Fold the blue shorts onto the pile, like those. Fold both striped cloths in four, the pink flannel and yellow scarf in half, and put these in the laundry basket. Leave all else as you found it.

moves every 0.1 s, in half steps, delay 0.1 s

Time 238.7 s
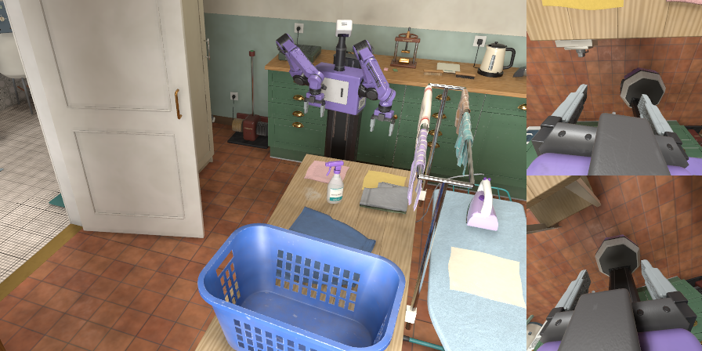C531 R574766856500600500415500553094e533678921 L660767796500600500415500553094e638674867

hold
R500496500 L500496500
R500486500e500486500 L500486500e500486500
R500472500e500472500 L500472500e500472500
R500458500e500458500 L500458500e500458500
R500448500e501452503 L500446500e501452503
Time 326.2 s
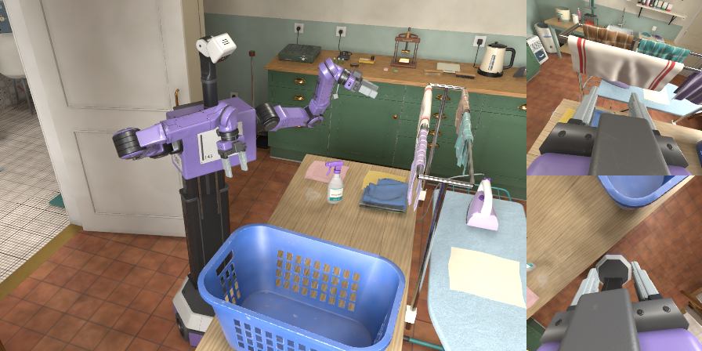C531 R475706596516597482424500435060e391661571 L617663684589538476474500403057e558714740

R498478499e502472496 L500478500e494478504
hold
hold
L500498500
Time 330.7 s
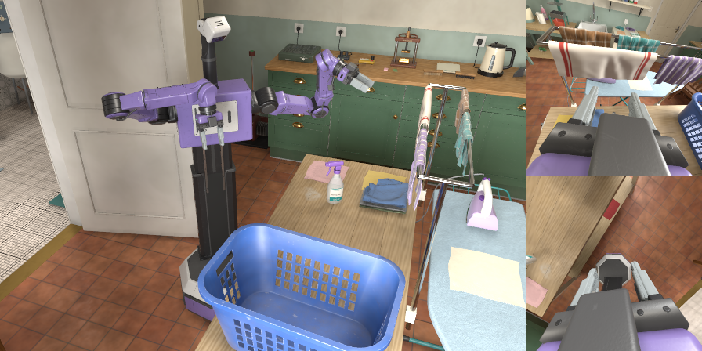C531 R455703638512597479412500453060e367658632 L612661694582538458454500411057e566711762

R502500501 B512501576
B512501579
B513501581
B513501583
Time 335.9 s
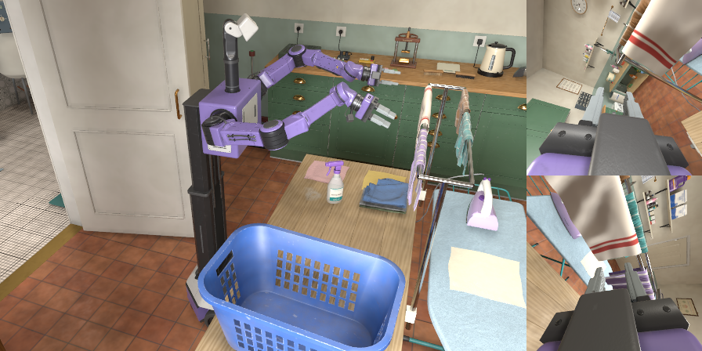C531 R625674635587532463523407472038e510675609 L655668728597510480485596478038e546662803

R557478495477482487500 L538502407528518497500
R554478496477482487496 L537502409527518499496
R554478496479482488500 L537502411527518499500
R549480498481482489500 L534500417524518500500
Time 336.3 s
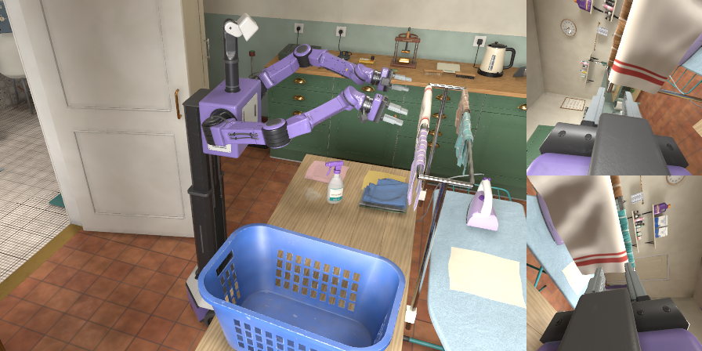C531 R636670634593521469518402489034e512675612 L662669711595514471485599498034e551658787

R533486500486488491500 L521498444516512499500
L509496476
hold
L498496504
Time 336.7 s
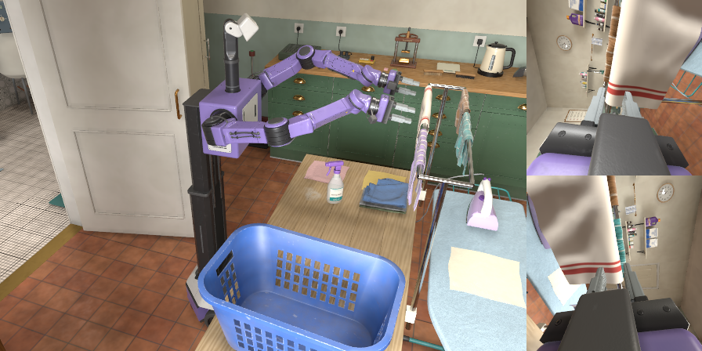C531 R640669633595516473515401496034e513674614 L665669703593516467485599506034e553657779

hold
hold
hold
hold
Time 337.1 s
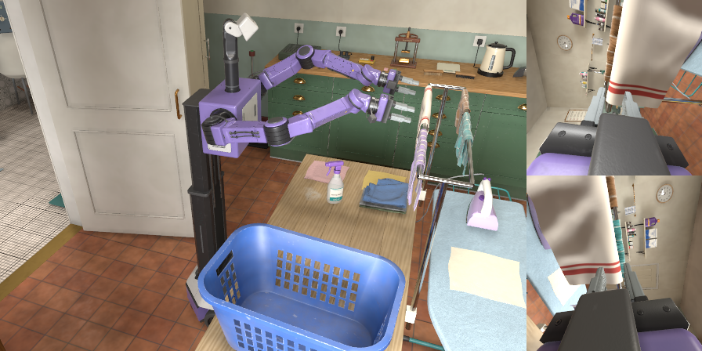C531 R640669634595515473515401496034e513674613 L665669704593516467485599506034e553657779

hold
R509500495 L508500497
R518500490500500500497e509508513 L519500493500500500497
R527504484 L528502487
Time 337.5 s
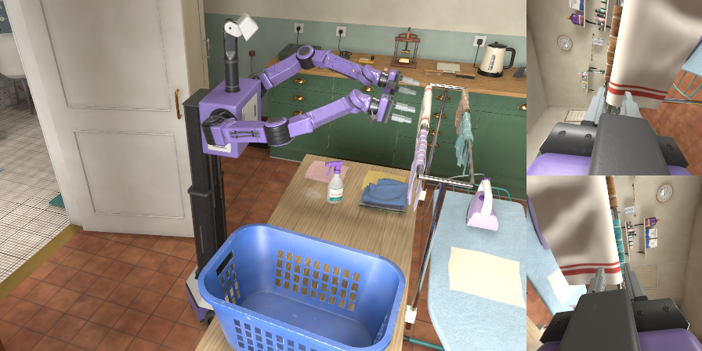C531 R641669633595515473515401496031e513675615 L666669703593516467485599505031e553657777

R533506482 L532502484
R533504482 L534502485
R531504486 L532502488
R529502489 L531502490
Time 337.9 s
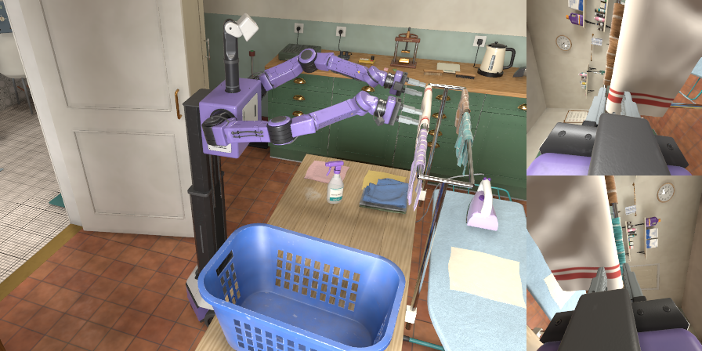C531 R647670630595516473515401495031e516675620 L673669700593516467485599506031e555659770

R528504491 L528502491
R525504494 L526504492
R519504493 L519504493
R513502495 L513502495
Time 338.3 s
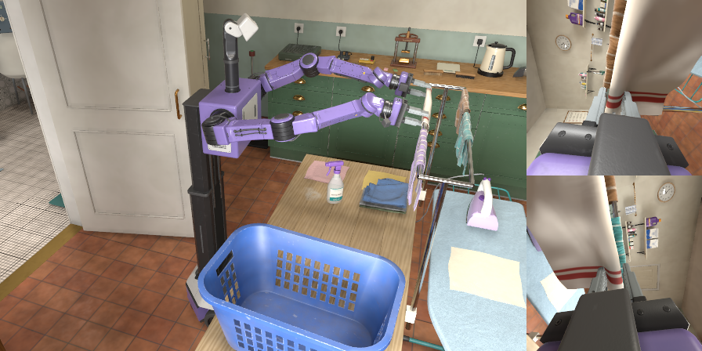C531 R652670628595516473515401496031e519676626 L678670699593516467485599506031e556662763

R508500497 L508500497
hold
hold
hold
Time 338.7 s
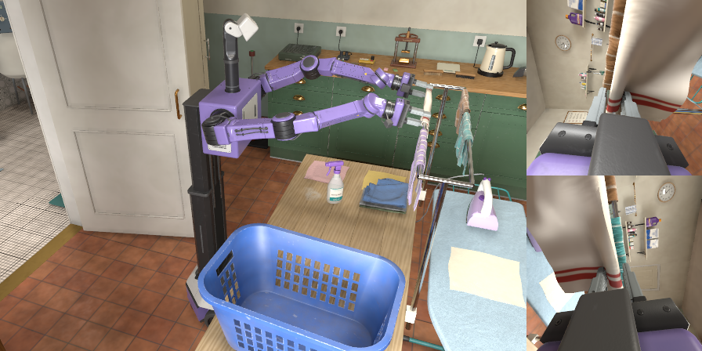C531 R653671628595516473515401496031e520676628 L679670698593516467485599506031e556663761

L500500500
hold
hold
hold
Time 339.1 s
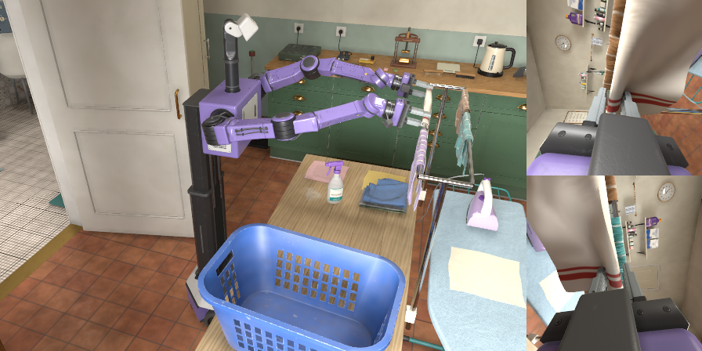C531 R653671628595516473515401496031e520676628 L679670698593516467485599506031e556663761

hold
R500500500
hold
hold
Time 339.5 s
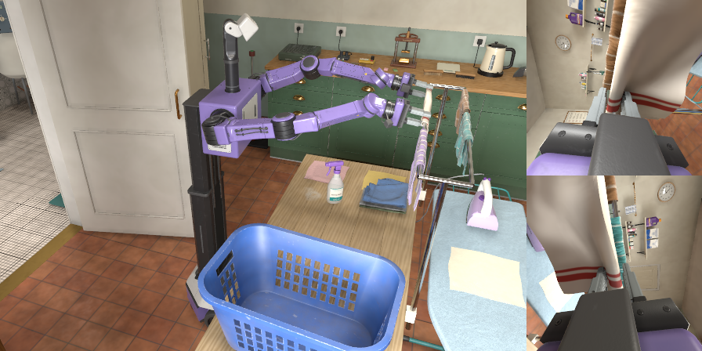C531 R653671628595515473515401496031e520676628 L679670698593516467485599506031e556663761

hold
hold
hold
hold
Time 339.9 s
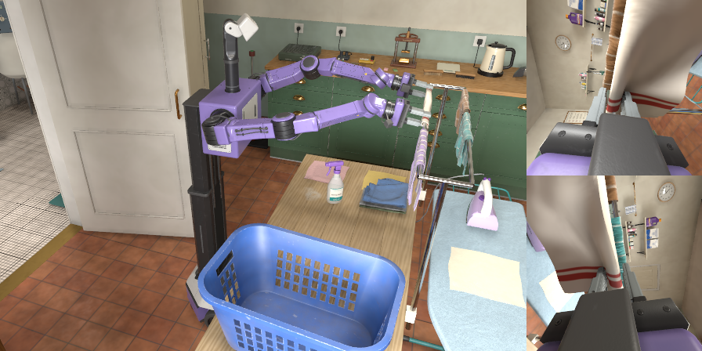C531 R653671628595515473515401496031e520676628 L679670698593516467485599506031e556663761

hold
hold
hold
hold
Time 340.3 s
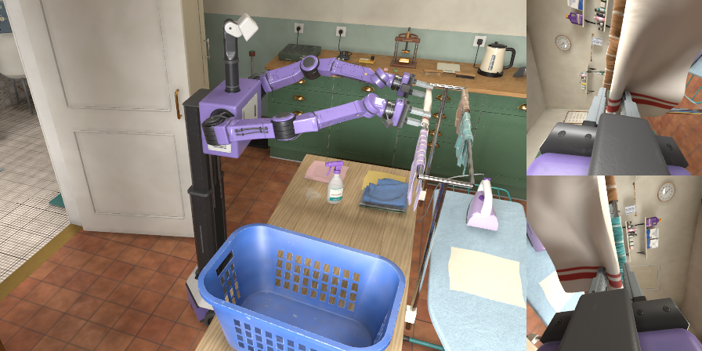C531 R653671628595515473515401496031e520676628 L679670698593516467485599506031e556663761

hold
hold
hold
hold
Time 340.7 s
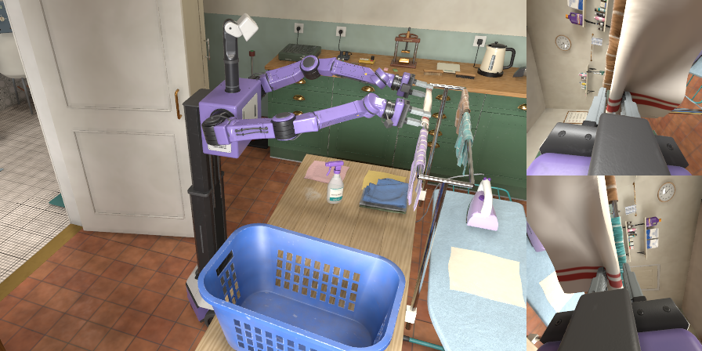C531 R653671628595515473515401496031e520676628 L679670698593516467485599506031e556663761

hold
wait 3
R500500500500500500497 L500500500500500500497
hold
R500500500500500500496 L500500500500500500497
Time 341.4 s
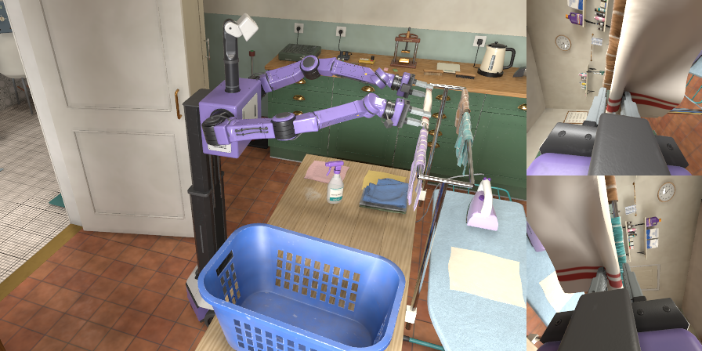C531 R653671628595515473515401496031e520676628 L679670698593516467485599506028e556663761

hold
R500500500500500500497 L500500500500500500497
hold
R500500500500500500497 L500500500500500500497
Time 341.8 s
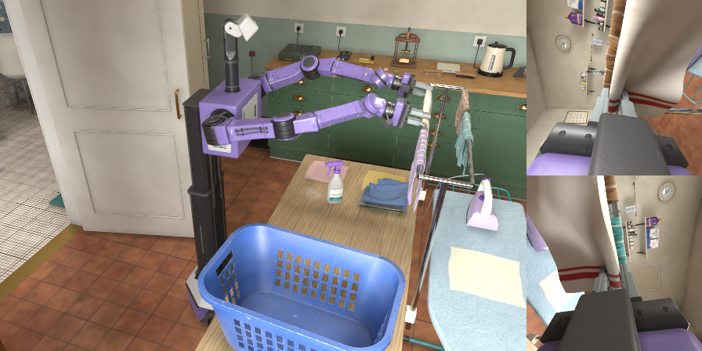C531 R654671628595516473515401496024e520676628 L679670698593516467485599506022e556664761

hold
R500498500500500500497 L500498500500500500497
hold
R498498499500500500497
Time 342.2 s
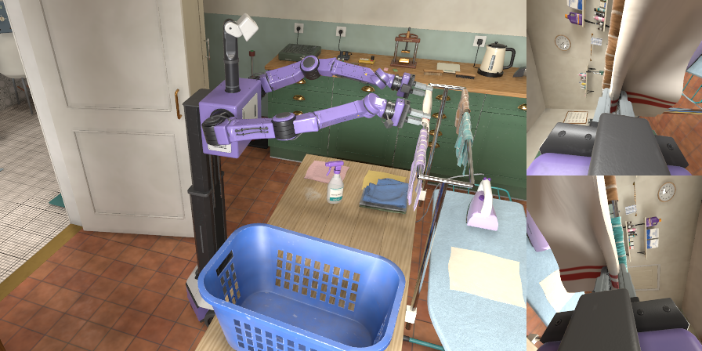C531 R654671628595516473515401496018e520676628 L679671698593516467485599506017e556664761

hold
hold
hold
hold
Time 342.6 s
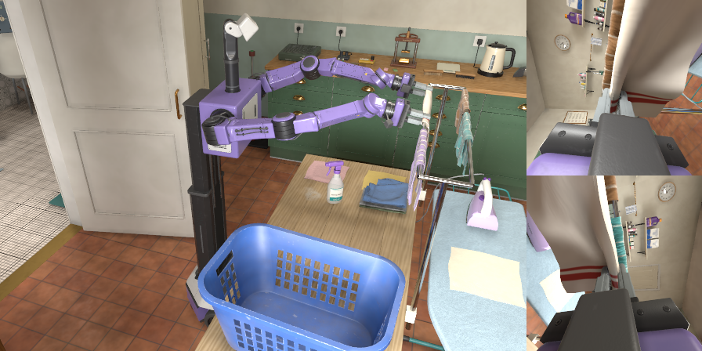C531 R654671628595516473515401495017e520676628 L679671698593516467485599506017e556664761

hold
hold
R498496499
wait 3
R494496499 L495496502
R491496500 L492496503
R488494501 L489496504
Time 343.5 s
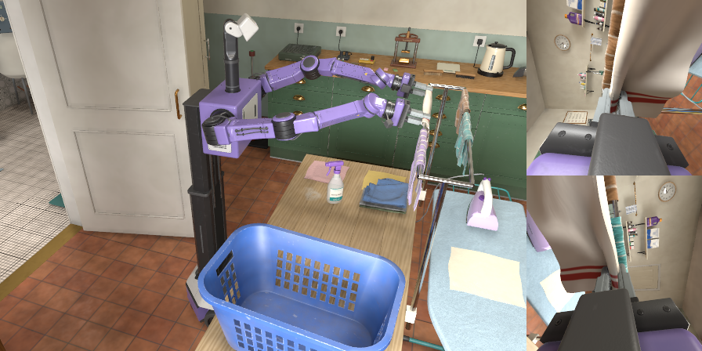C531 R653671628595516473515401495016e519676627 L679671698593516467485599506017e556663762

R485494504 L485494504
R485494504 L485494504
R484494506 L485496504
R486494507 L487496505
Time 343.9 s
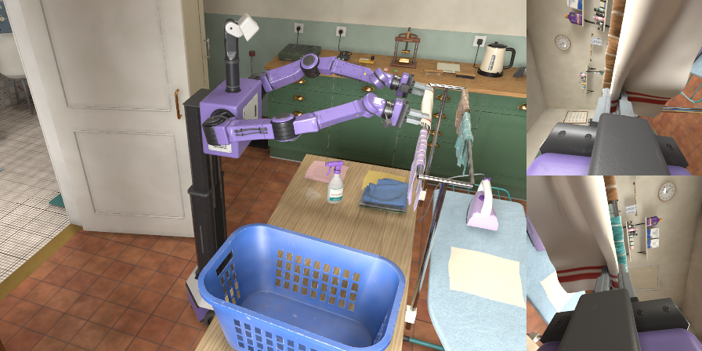C531 R652671628595516473515401495016e518675625 L677671699593516467485599506017e556662764

R486494507 L485496504
R487494505 L485496504
R487496505e493506486 L487496505
R487496505 L487496505
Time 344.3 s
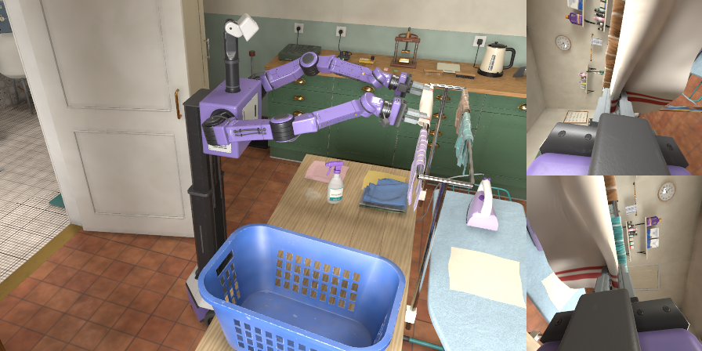C531 R650670629595516473515401495016e518675623 L676670699593516467485599506017e555661766

R488496503 L488496503498500499497e501502516
R490498502500500500497 L490498502498500499496
R490500502 L494500504500500500500
R492500503500500500497 L492498503500500500497
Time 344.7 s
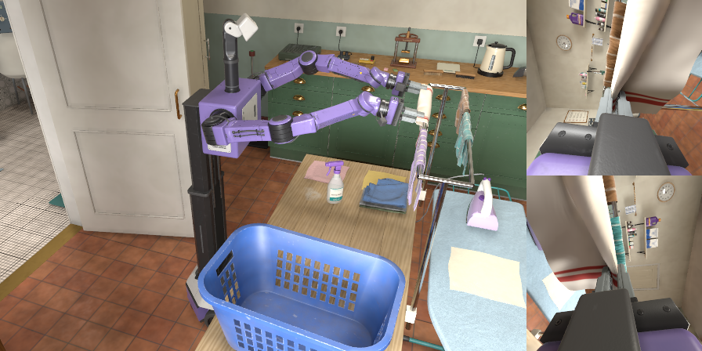C531 R648670630595516473515401495012e516676620 L673670700593515467485599505012e555660769

R490498502 L490498502
R490496502500500500497 L489498504500500500497
R489498504 L489498504
hold
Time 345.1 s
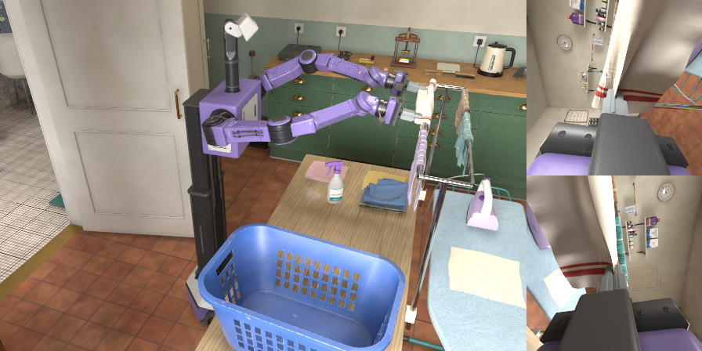C531 R646669630595516473515401495003e516675619 L672669701593515467486599505003e555659771

L500502500
R501502498500500500497
L500500500500500500496
hold
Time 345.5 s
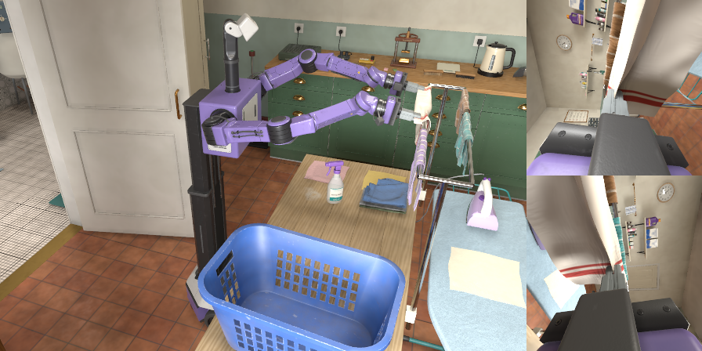C531 R646669630595516473515401496002e515675618 L671669701593515467485599505003e555659772

R501500498500500500509
R502500501 L500500500500500500509
L500500500
hold
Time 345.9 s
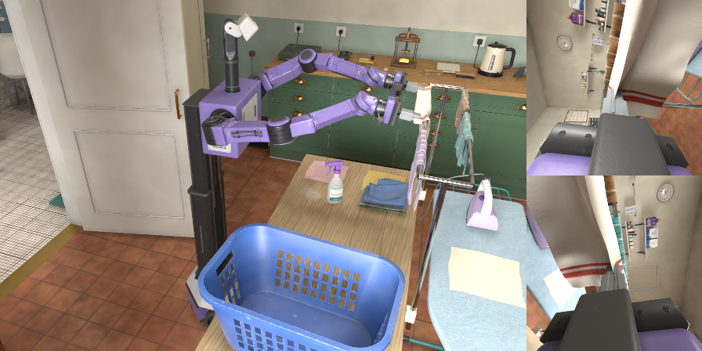C531 R646669630595515473515401496003e515675618 L671669701593515467485599505003e555659772

hold
hold
hold
hold
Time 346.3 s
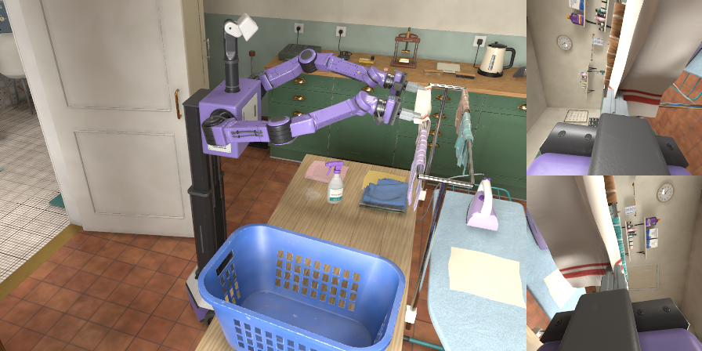C531 R646669630595515473515401496003e515675618 L671669701593515467486599505003e555659772

hold
hold
hold
hold
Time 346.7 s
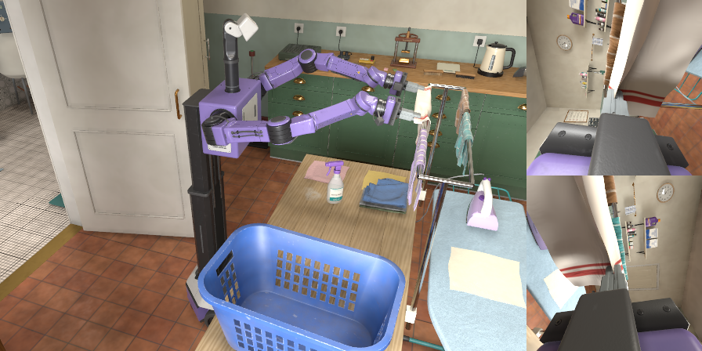C531 R646669630595515473515401496003e515675618 L671669701593515467486599505003e555659772

hold
hold
hold
hold
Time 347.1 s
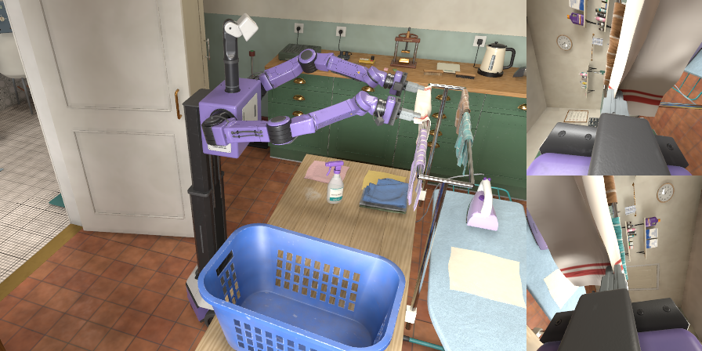C531 R646669630595515473515401496003e515675618 L671669701593515467486599505003e555659772

hold
hold
hold
hold
